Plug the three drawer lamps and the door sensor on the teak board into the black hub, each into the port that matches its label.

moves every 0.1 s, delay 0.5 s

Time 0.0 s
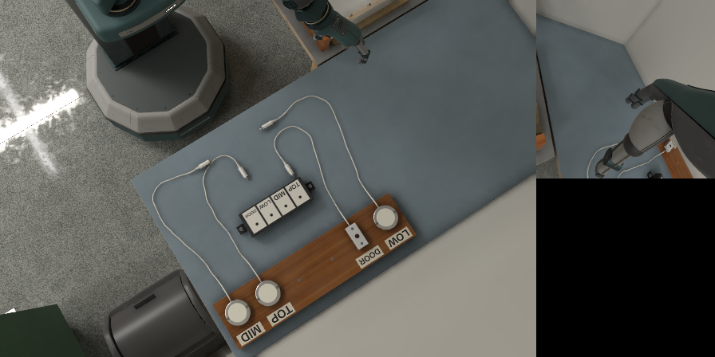C581 R540794372500600499592500462096t515488623i521606624m504606625e431736415

hold
Rm500498500
Ri498500500m500481499
Ri496500500m500456485
Ri495500500m501445462
Rm502459456
Ri498500500m502482469
Rm501496487
Rm500499494
Rt500501500i499499500m500500495
R491504494501502500500t500511501i499489501
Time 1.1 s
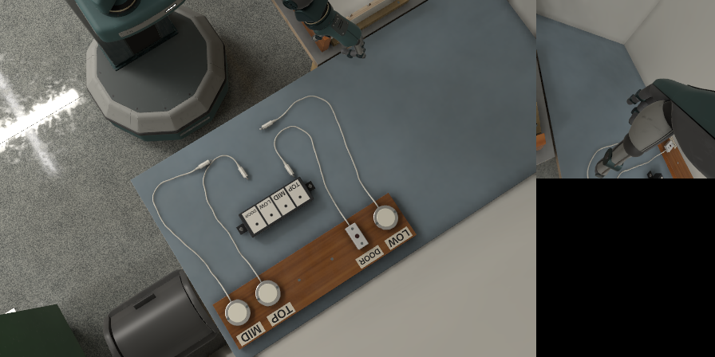C581 R540794372500600499592500462073t515488623i516605624m505548591e431736415

R478510485501506499500t500514501
R467514476502510499500t500514499i500486496
R461517472502512499500t500511493i500487489
R458518470502513499500t500513485i501486483
R457518470502513499500t500510485i501489487
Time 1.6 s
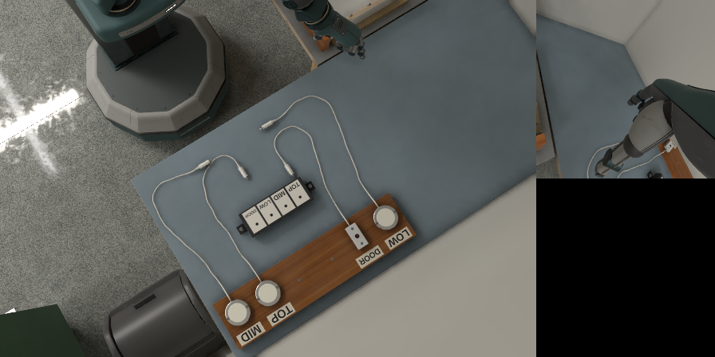C581 R539795372499600500592500461067t515491624i515601625m506544575e430735415

R457518469502513499500t501511489i502490493
R457519469502514499500t501512495i501490499
R457519469502514499500i501495500
R457519469502514499500t501505499i501495500
R457520469502514499500t500497499i500499499
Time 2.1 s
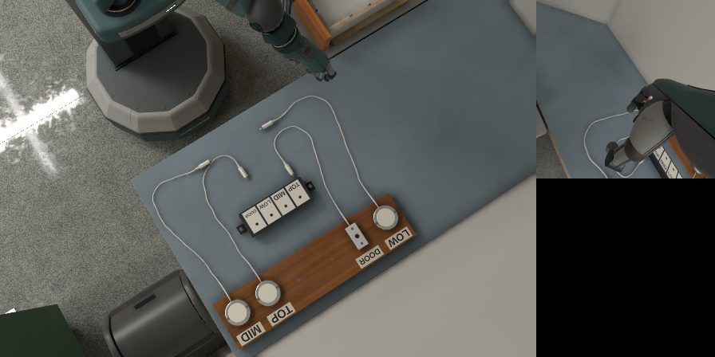C581 R520804358503600504582500442032t516514612i516578609m506544574e419731415

R456519469502515498500t500497499i501497498m500500498
R456519469502515498500t500501500i500498500m500500501
R456520469502515499500m500500501
R457521469501514499500t501504500m500500501
R457521469501514498500t500501500i500499500
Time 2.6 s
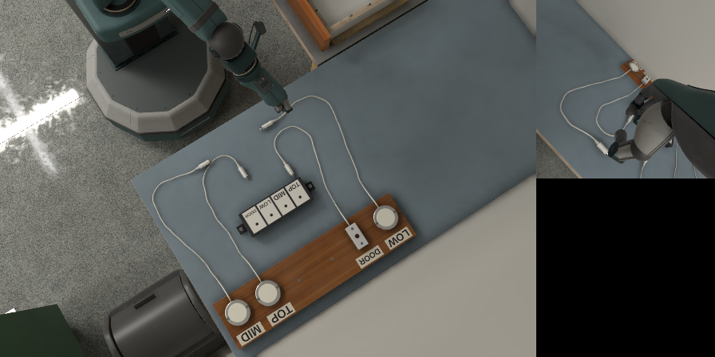C581 R498814343507600507564501423017t517524606i517568608m506544574e412729415

R457521469501515498500t500502499i500497499m500500498
R457523469501515498500t500501500i500499500m500500499
R458526471501514499500t500503499i500497499m500500499
R460528472501512499500t500501501i500501501m500500501
R464528475500511499500
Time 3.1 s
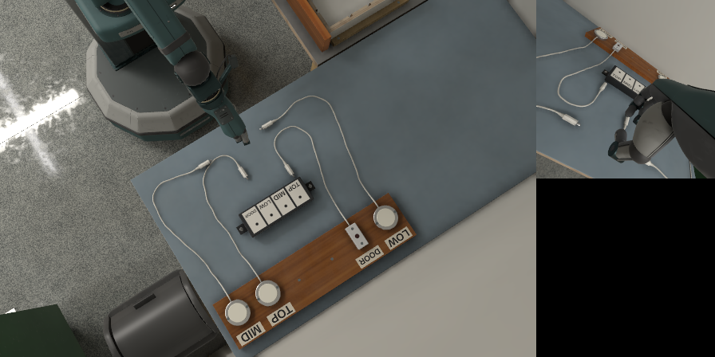C581 R476825328513599507541501409014t517526606i517566608m506544574e409730411

R470526478500509499500
R479517485500506500500i500501500
R490507493
hold
hold
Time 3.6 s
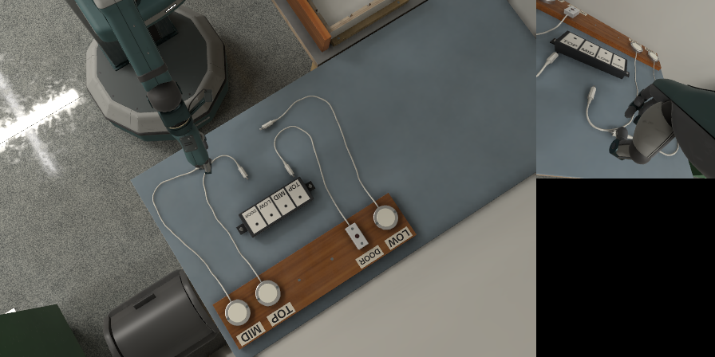C581 R456838314518598506518503402011t517528606i518565608m506543574e409732402

hold
R499500500
R500501500
R500507499
R500513499
R500516499
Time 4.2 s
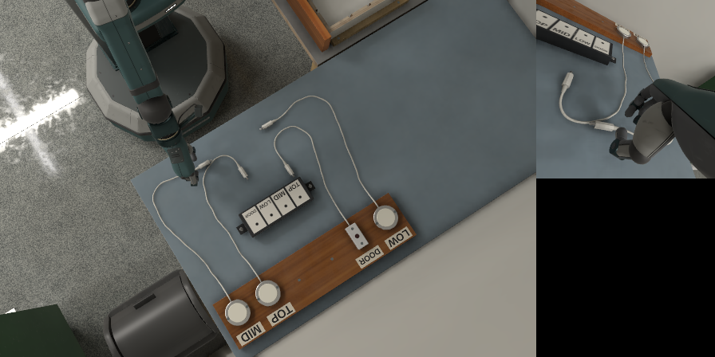C581 R451843310518598505513503401012t517528607i518566608m506544574e409734398

R502516500
R506511503500499500500
R508506505500498500500
R509502506500498500500
R508501505500498500500
R506500503
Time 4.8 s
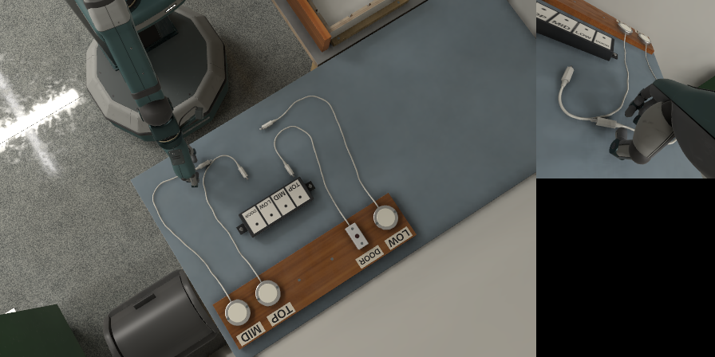C581 R451848310518598505513503401012t517528607i518566608m506544574e410736394

hold
hold
R500500500500501499500t501501500i500499500
R500500500500505496500
R500500500501510493500t500504499i500497499m500500498
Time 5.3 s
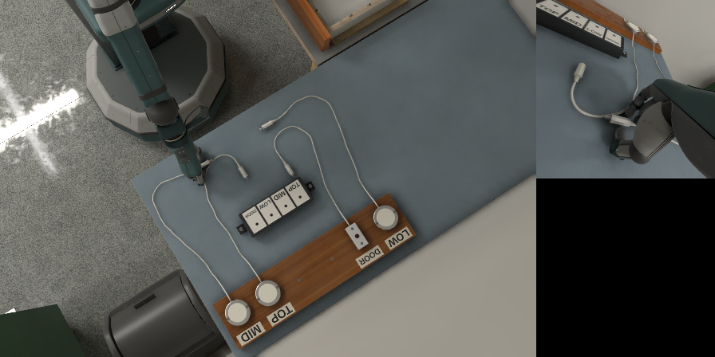C581 R455851312518598506516503401012t517528607i518566608m506544574e412736394

R499500500501513490500t500506498i500495498m500500497
R499501501500514488500i501495498m500500497
R499501501499514487500t501504498m500500497
R499501501499514486500t500497501i500501501m500500503
R500500500499514486500t500498501i500500501m500500503
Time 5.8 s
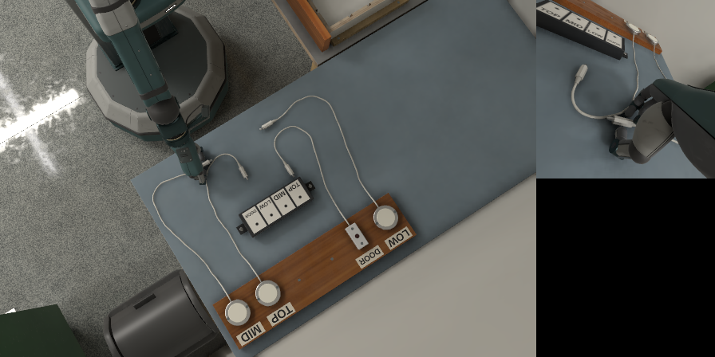C581 R455851312522597505512502401011t518529607i518565608m506544574e412736394

R500500500498513486500t500501500i500497500m500500499
R499501501497512485500t500504498i500495498
R499502501496511485500t500504499i500496499m500500497
R500502500496510486500m500500497
R500503500496508487500t500501501i500499501m500500497
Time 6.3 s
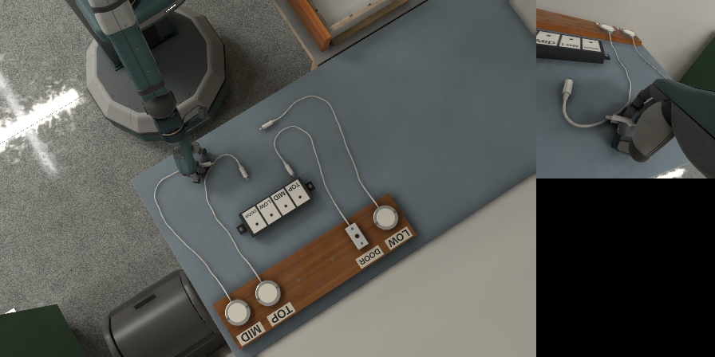C581 R456851312544590496487502401005t518533605i518562607m506543572e411736394

R500503500497505492500m500500497
Rm500501499
Rm500500501
Rm500500503
Ri500499500
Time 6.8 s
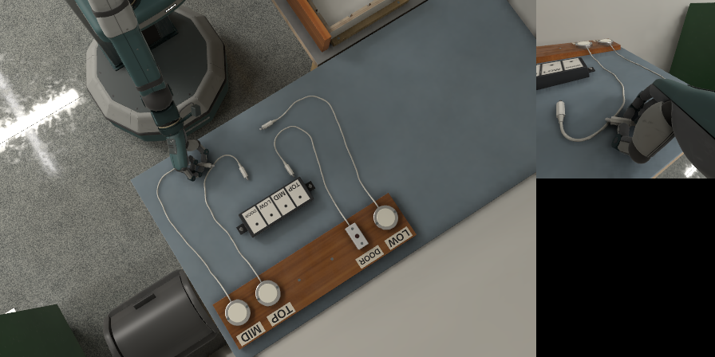C581 R457850312564574480467503405002t518534605i518558606m506543568e412738391

Rt500505497i501495498
Rt501510495i502491496m500501500
Rt501513493i502489494m500501498
Rt501513494m500500497
Rm500500497
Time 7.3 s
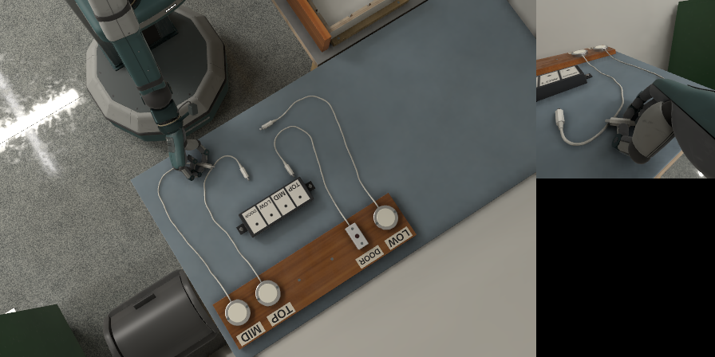C581 R457850312567570477465502406002t518534606i518558607m506543567e412738391

Rm500500497
R500501500m500501498
R500499500
R500495500
R501492500
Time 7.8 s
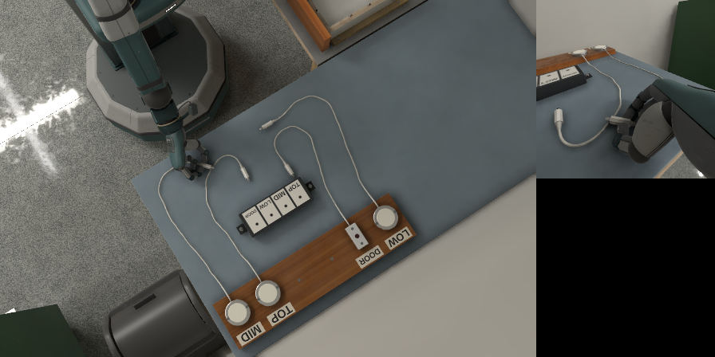C581 R457850311567570477465502406000t518535606i519557607m506544566e412738391

R500490501
R500489500
R500488500
R500489500
hold
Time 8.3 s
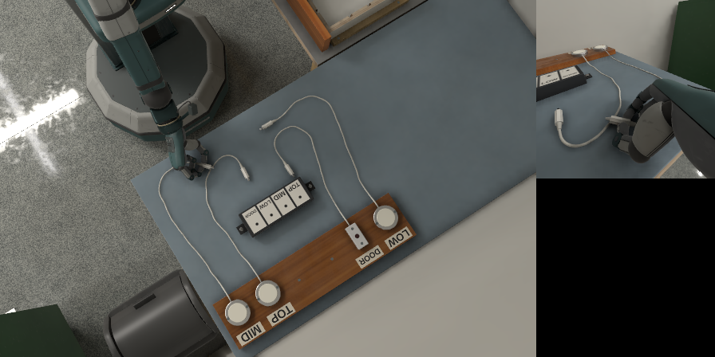C581 R457849311567571477465502406001t518536606i518558607m506545563e412737392

R500498500
hold
hold
R504491498498496504500
R508483496495492509500
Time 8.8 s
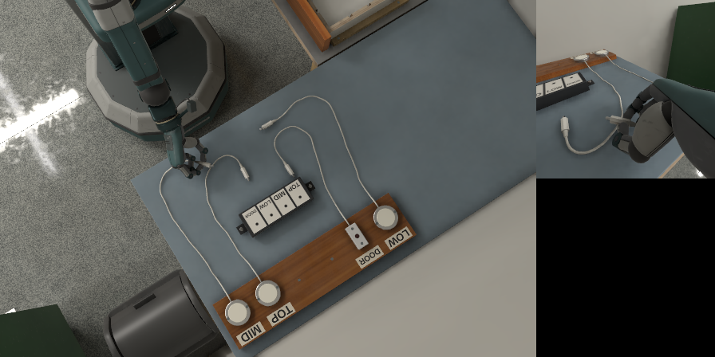C581 R457843312567571477465502406001t518536606i518558607m506545563e410735397

R511479494494489512500
R513480493493488513500
R514483493492487513500
R515487493492487513500
R516491492493487513500
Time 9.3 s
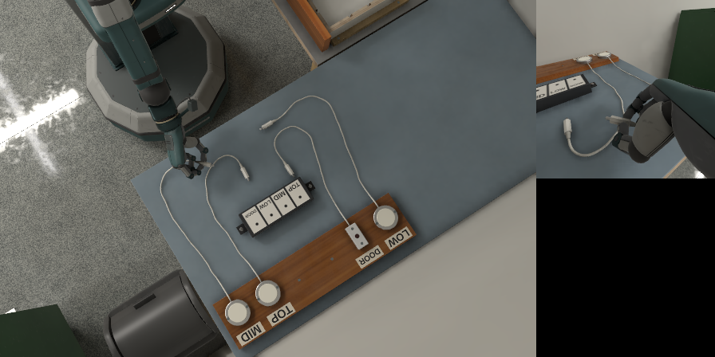C581 R458840311564574478470497405001t518536606i518558607m506545563e409734399

R517494492493488512500
R517494492492488512500
R517495492491487513500
R517496492492487513500
R518496492492488512500
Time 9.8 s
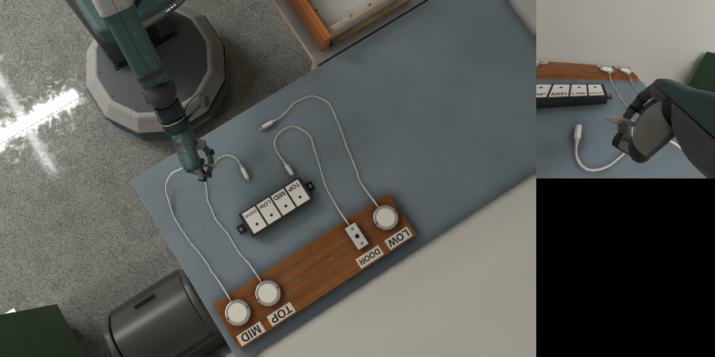C581 R465833307549585481496480402001t518536606i518558607m506545563e410733401

R518496491491488512500
R517497491491488512500
R518497492491488512500
R518497492491488512500
R518498492491488513500
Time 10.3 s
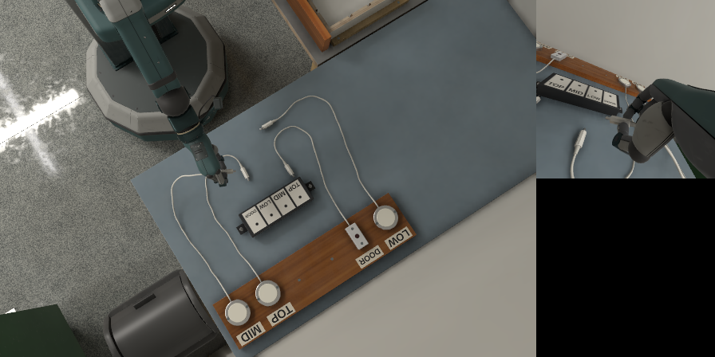C581 R473830302533592477524469408001t518536606i519558607m506545563e413735398

R518498492491488513500
R518498492491488512500
R518498492490488512500
R518499492490488512500
R519499492490488512500
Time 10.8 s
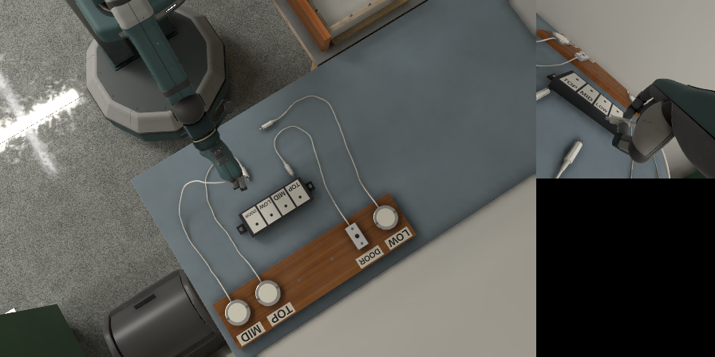C581 R482829297517593468552463423001t518536606i519558607m506545563e418737394

R518499492490488512500
R518499492490488512500
R518500492490489512500
R519501492490489512500
R519501492489489512500
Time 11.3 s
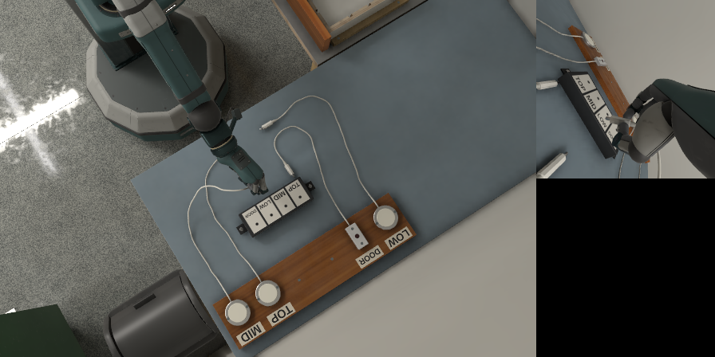C581 R491828292505589454575466443001t518536606i519558607m506545563e423741391

R519502492489489512500
R519505492489489511500
R519508492489489511500
R517511492490490510500
R515512493492492508500
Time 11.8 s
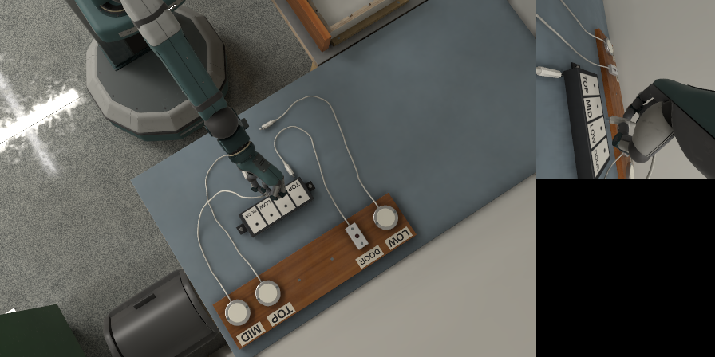C581 R500828287497579438591477466001t518536606i519558607m506545563e428746387

R509508496495495505500
hold
hold
hold
hold
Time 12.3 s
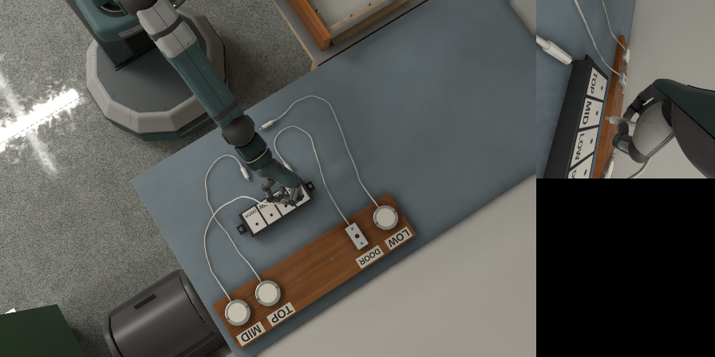C581 R509832282495565424599492486001t518536606i519558607m506545563e434753382

R501503501501500500500
R501506501
R501506501
R500504500
R500503500
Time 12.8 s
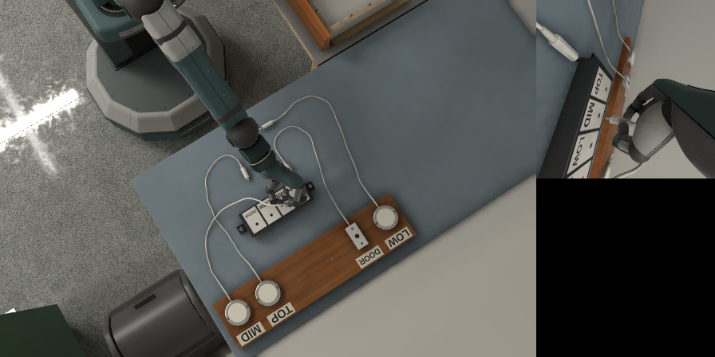C581 R510832281495564423599493488001t518536606i519558607m506545563e435753382

R500504500
R500504500500500499500
R499505500500501498500
R499504500500501498500
hold
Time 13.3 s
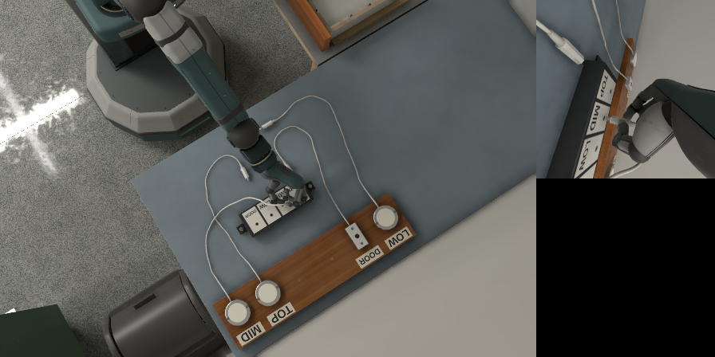C581 R510835282495564424599493488001t518536606i519558607m506545563e436755381

hold
R498503500
R497503500
hold
hold
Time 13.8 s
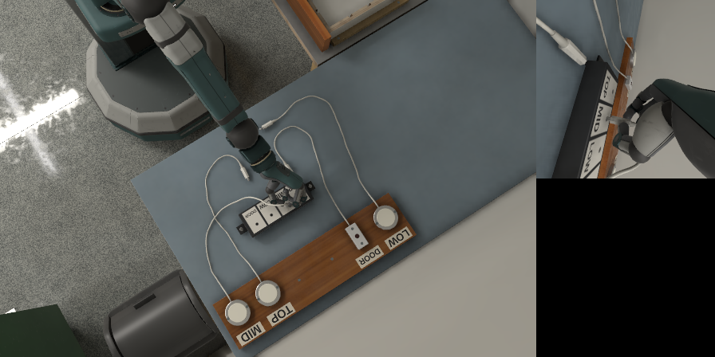C581 R510836282496564423599490487001t518536606i518558607m506545563e436755381

R500503500500500500500
R500504500500500499500
hold
hold
R500503499t502514492i503486492
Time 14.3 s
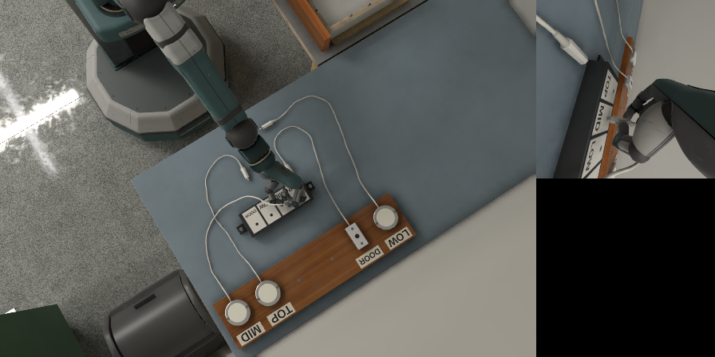C581 R510836282496564423599490487000t518536606i518558607m506545563e436755381

R499504498t503519488i504481488
R499505499500501497500t503520487i504481487
R500507500500502494500t503521487i505480486
R500509501500502494500
R500510500500501496500
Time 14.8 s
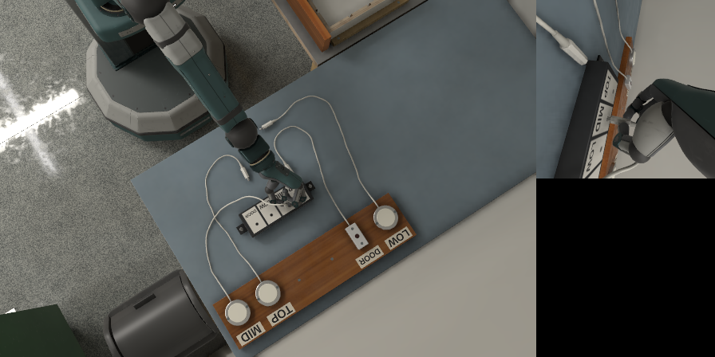C581 R510836282497564423599489487000t518536606i518558607m506545563e436755381

R500512500
R500513499500500500500
R501514499
R500512499
hold
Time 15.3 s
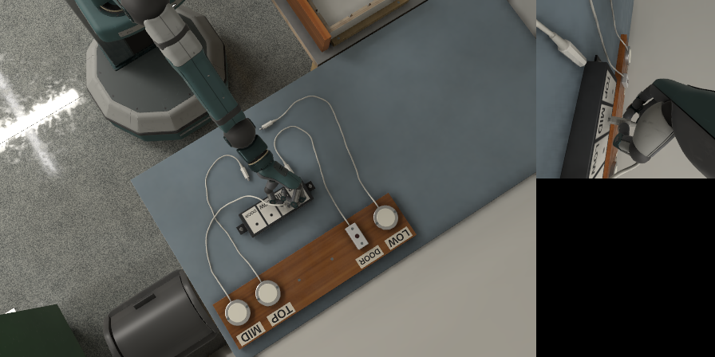C581 R510837282499564423597482484000t517536606i518558607m506545563e436755380

hold
R500507499
R500503499
R500499499
R500497499
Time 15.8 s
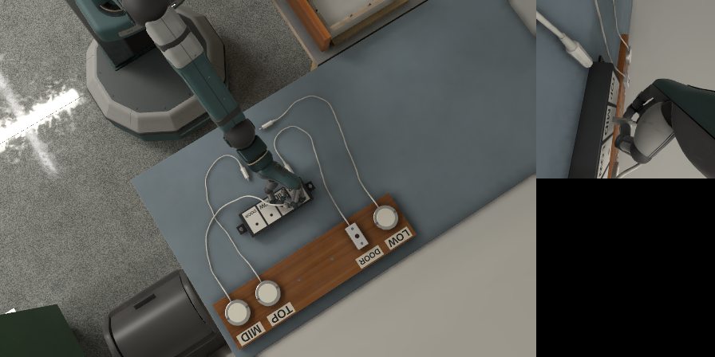C581 R510838282500563422597481484000t515537605i518558608m506545563e436756380

R501497500
R501497500
Rt504521485i505481486
hold
Rt502517489i503485490
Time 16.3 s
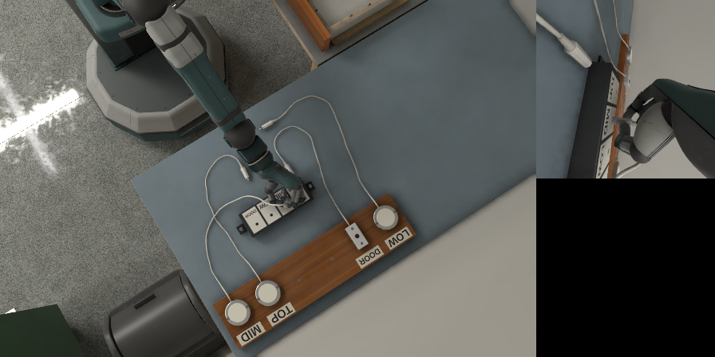C581 R510838282499564423597482484000t516536606i518557608m506545563e436756380

R500500500t501506497i501494497
R500501500t500499500i500501500
R500502500t500496500i499503500
Rt500495500i499505500
Rt500491500i499509499m500499505
R500499501t500495501i499507500m500498507
R500496505t501498500i500504500m500498508
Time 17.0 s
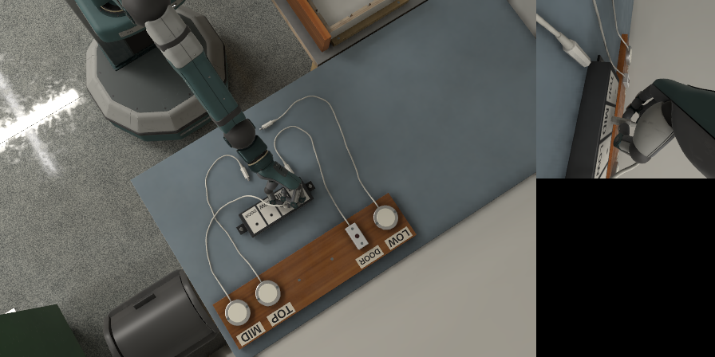C581 R510838282499563423597482484001t517535606i518558608m506545563e436756380

R500491510500499500500t501500500m500500506
R500486514500499500500i500499500
R500481516500499500500m500501502
R500477515500499500500
R500475512500499500500m500500501
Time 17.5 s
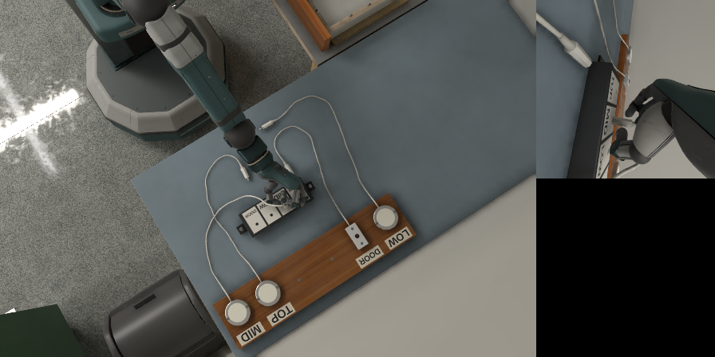C581 R510838282500564423597482484012t517528607i517567608m506543570e436755381

R500483507
hold
hold
R500500500500500500500
R500499502501500500500
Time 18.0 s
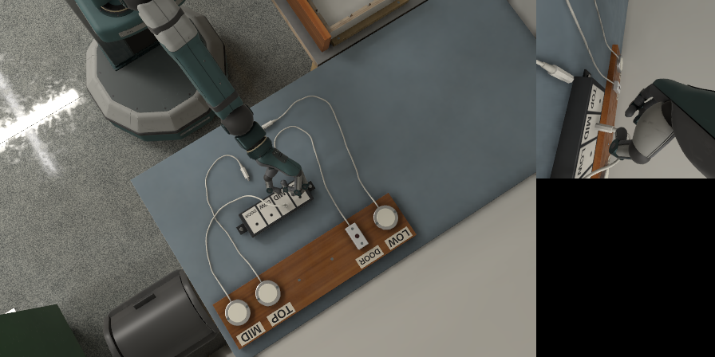C581 R510827290502563423597481487012t517528606i517566608m506544574e432748387

R498500511506502499500
R495501521512504497500
R492502528516505496500
R492502531518506496500
R492503533519507497500
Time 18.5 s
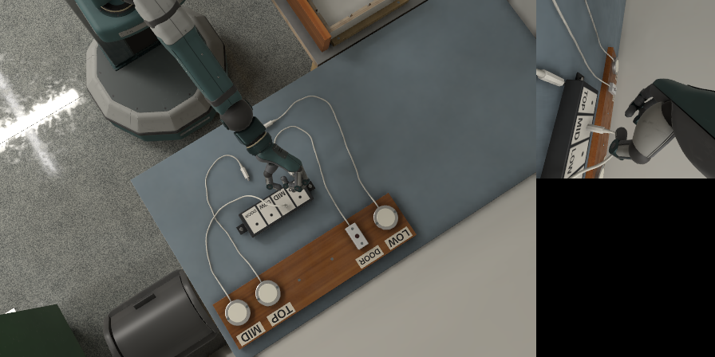C581 R510826291502564423597481487012t517528606i517566608m506543574e432747388

R492503534519508497500
R492504534518508497500
R492505533518509498500
R492506533518509498500
R492508534518510499500
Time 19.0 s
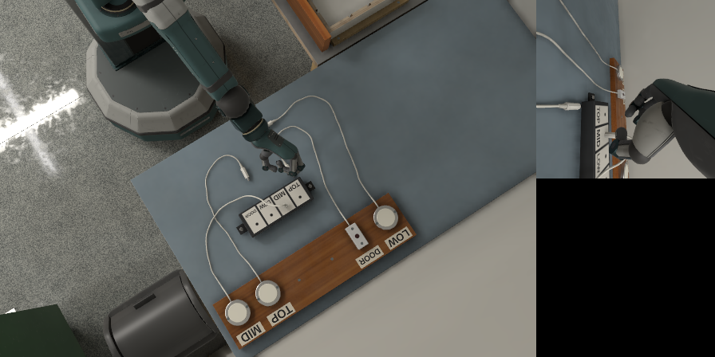C581 R506827306500583444594481472012t517528606i517566608m506543574e427741395

R492514534518510500500
R493519533517510500500
R494525529515510500500
R495526523512509500500
R497517513507505501500
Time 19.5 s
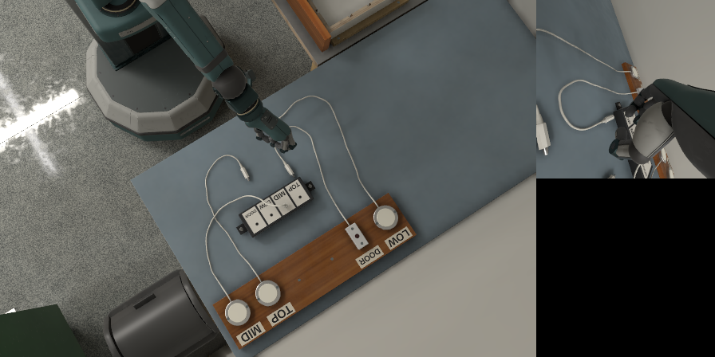C581 R502831325497596473587489452012t517528606i517566608m506543574e423736402

R499506505
hold
hold
R501508500
R501516501
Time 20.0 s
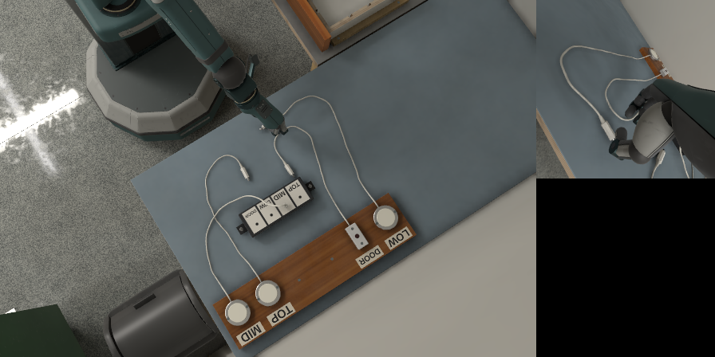C581 R499842339495600497578502438012t517528606i517566608m506543574e424736403

R501519501
R500515500
R500509500
hold
hold
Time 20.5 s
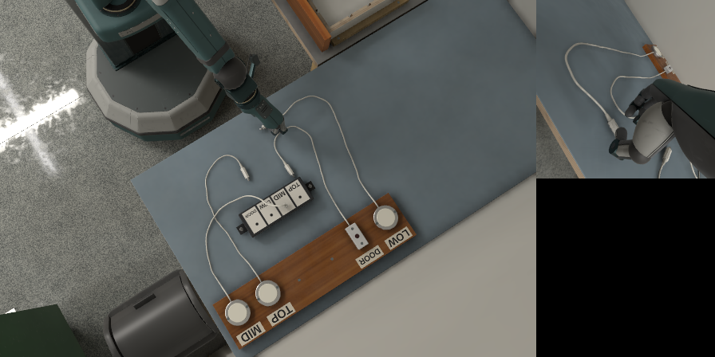C581 R499846339495600498578503438012t517528606i517566608m506543574e426737402

hold
R500499500497495502500t500501500i500499500
R500499500494490504500t500503499i500497499m500500499
R501500500492487505500t500501500i500499500m499500500
R501500500491485505500t500503499i500498499m500500499
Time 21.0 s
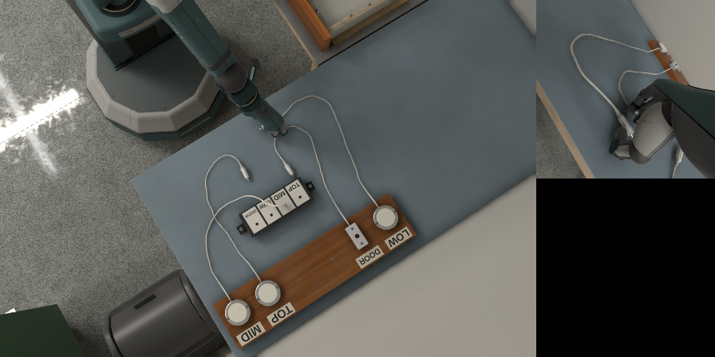C581 R499850339495600497578503438012t517528606i517566608m506543574e428738401

R500500501490485505500t500499500i500499500m500500501
R500500501490485505500t500502499i500497499m500500499
R500500500489485504500t501504499i501496499m500500497
R500500500489485504500t500500501i500500501m500500501
R500499501488486503500t500501500i500498500m500500501
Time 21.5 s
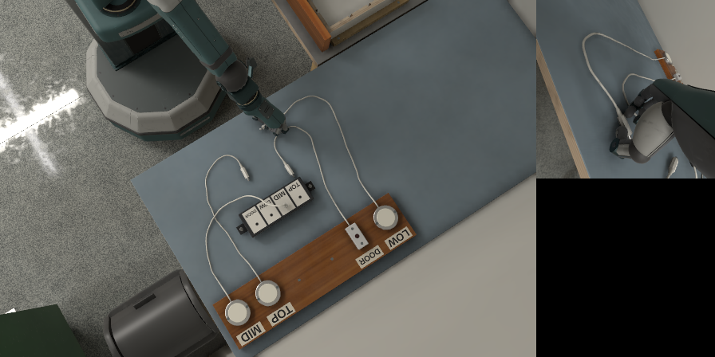C581 R499850339490598485588502453009t517530606i518564607m506543574e428738401

R500500501487486502500t500503499i500497499m500500498
R501500501487487502500t501505498i501495498
R500501501487488502500m500500497
R500501501487489501500t500501500i500499500m500500497
R500502501488490501500i500500501m500500497
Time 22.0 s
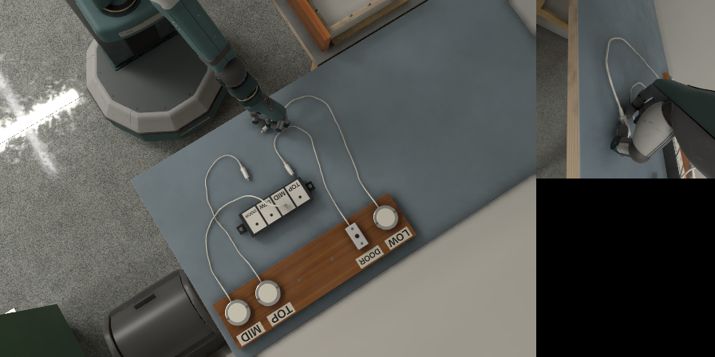C581 R499849338489592463597503478006t518531606i518562607m506543573e428738402

R500502500492494500500m500501498
R500501499497498500500
R499501500m500500501
Rt500500501
Ri500499500m500500502
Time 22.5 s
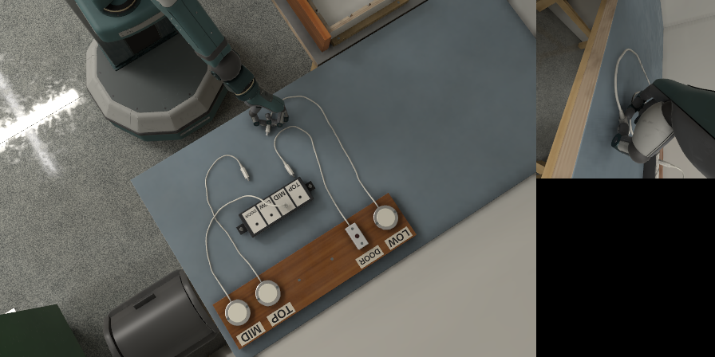C581 R499849338497580440600503499002t518534605i518559606m506543568e428737403

Rt500504499i500495498
Rt501509496i502491496m500500499
Rt501510495i502491496m500500497
hold
Rt501511494i501491495m500500497
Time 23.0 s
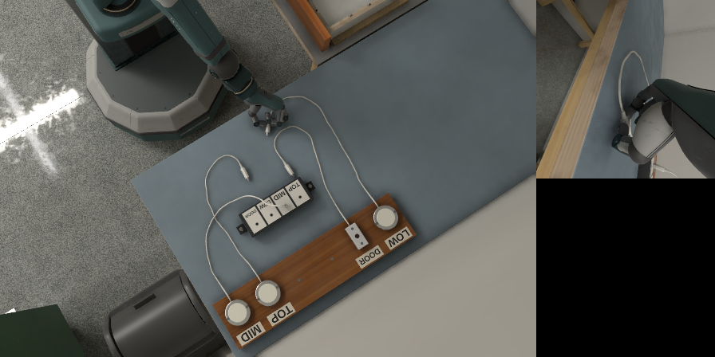C581 R499849338498579438600503501003t518534606i519560607m506544568e428737403

Ri501490495m500500497
R500499499t501513493i501489494m500501498
R500497499t502511494i502490495m500501498
R500494499t501507496i501494497
R500491500t501506497i501495498
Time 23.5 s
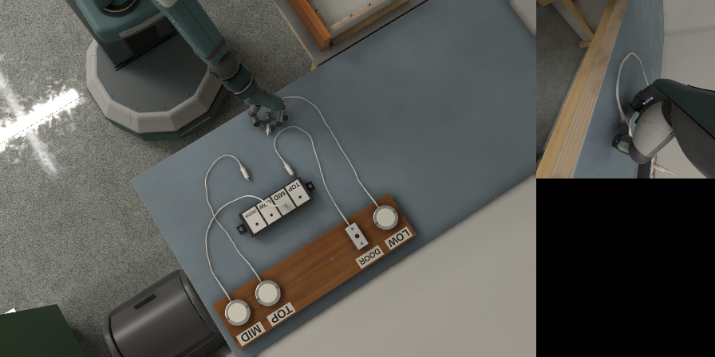C581 R499849338498579438600503501001t518535606i519558607m506544566e428737403

R500490500
R500489500
R500488500
R500489500
R500494500
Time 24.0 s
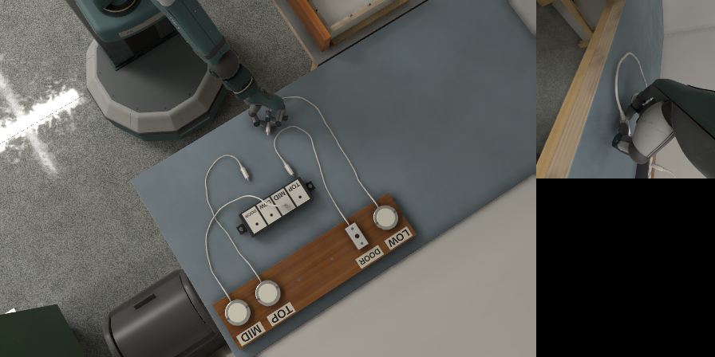C581 R499847338498579438600503501002t518535606i518558607m506545563e427737404

hold
hold
hold
hold
R503487495503505497500
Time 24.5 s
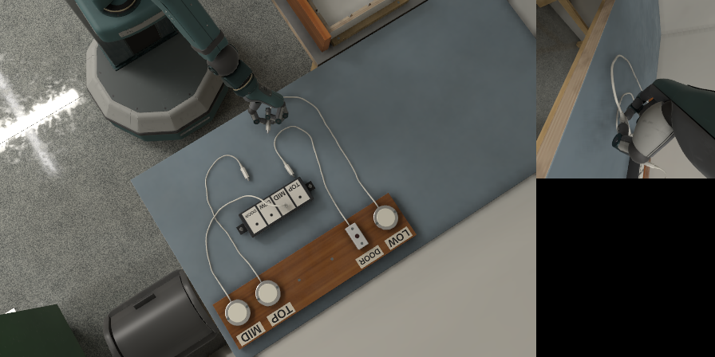C581 R499842338498579438600503501002t518535606i518558607m506545563e424735406

R506475489506509493500
R507468484508512490500
R508469482509513490500
R510473478509514489500
R511479475508514489500
R512484472508514489500
R512487471508513489500
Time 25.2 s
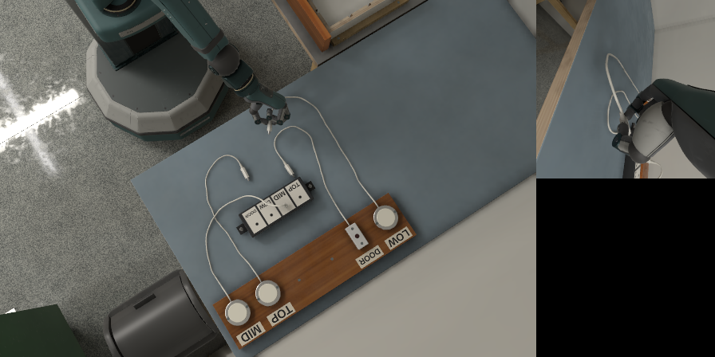C581 R501836335498582443600496492002t518535606i518558607m506545563e421734408

R512489470508513489500
R513491469508513488500
R513492468508514488500
R512493467508513488500
R511494468508513488500
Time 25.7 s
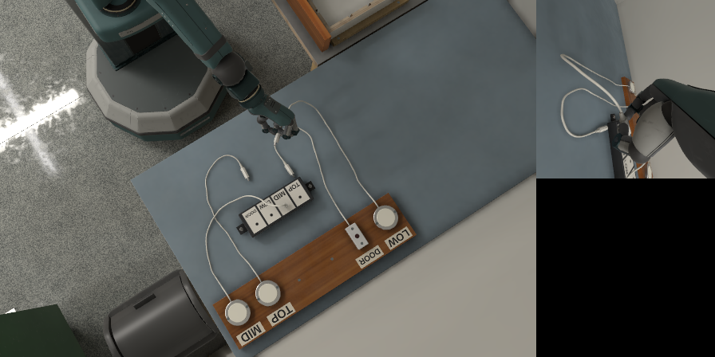C581 R507824323503590457592480465002t518535606i518558607m506545563e423735403

R509495470508513487500t501507496
R506496472507513487500t501509495i501493497
R503497474507512487500t501507496i501494497
R501497476507512487500t501506497i501495498
R498497477508512487500
